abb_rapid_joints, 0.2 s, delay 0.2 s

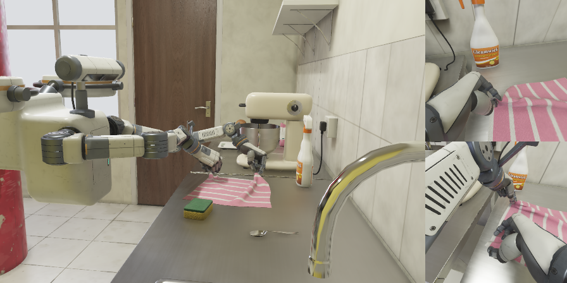R joints 90 -19 -94 70 -131 64 -66, 438 292 944, 1 52 -85, 100 -4 -1, 17, tips 15 24 124, 15 69 125, 6 43 74, -10 40 66, -21 39 60. L joints 65 42 -39 58 77 -63 19, 626 256 945, 6 -55 -84, -99 -13 1, 0, tips 6 -44 121, 17 -50 124, 7 -45 63, -10 -43 56, -22 -42 51. Torso joints 519. Camera 610 -1075 1333, -12 97 -19, 99 13 2
T_ROB_R: MoveAbsJ [90.1,-19.1,-93.5,70.3,-131.1,64.1,-65.8], vmax, fine, tool0;
T_ROB_R: g_MoveTo 16.7;
T_ROB_R: Set_thumb [14.9,24.5,124.2];
T_ROB_R: Set_index [15.1,68.9,125.5];
T_ROB_R: Set_middle [5.9,43.4,73.9];
T_ROB_R: Set_ring [-9.7,39.7,65.8];
T_ROB_R: Set_little [-21.5,38.9,59.7];
T_ROB_L: MoveAbsJ [64.5,42.0,-39.4,57.9,77.4,-62.9,19.1], vmax, fine, tool0;
T_ROB_L: g_MoveTo 0.0;
T_ROB_L: Set_thumb [6.3,-44.5,121.1];
T_ROB_L: Set_index [17.0,-50.0,123.6];
T_ROB_L: Set_middle [6.7,-44.9,63.0];
T_ROB_L: Set_ring [-9.9,-42.7,55.8];
T_ROB_L: Set_little [-22.1,-42.2,50.9];
Set_torso [518.8];

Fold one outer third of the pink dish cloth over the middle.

T_ROB_R: MoveAbsJ [86.0,-20.2,-93.9,69.8,-135.8,64.5,-63.5], vmax, fine, tool0;
T_ROB_R: g_MoveTo 17.0;
T_ROB_R: Set_thumb [14.8,24.6,124.2];
T_ROB_R: Set_index [14.8,68.7,125.5];
T_ROB_R: Set_middle [5.8,43.4,73.9];
T_ROB_R: Set_ring [-9.9,39.7,66.1];
T_ROB_R: Set_little [-21.1,39.0,59.2];
T_ROB_L: MoveAbsJ [64.7,41.9,-38.2,56.1,79.4,-63.4,17.6], vmax, fine, tool0;
T_ROB_L: Set_thumb [16.2,-56.4,117.2];
T_ROB_L: Set_index [19.0,-37.0,117.6];
T_ROB_L: Set_middle [6.7,-44.9,63.1];
T_ROB_L: Set_ring [-10.2,-42.3,55.9];
T_ROB_L: Set_little [-21.7,-42.2,51.0];
Set_torso [515.9];
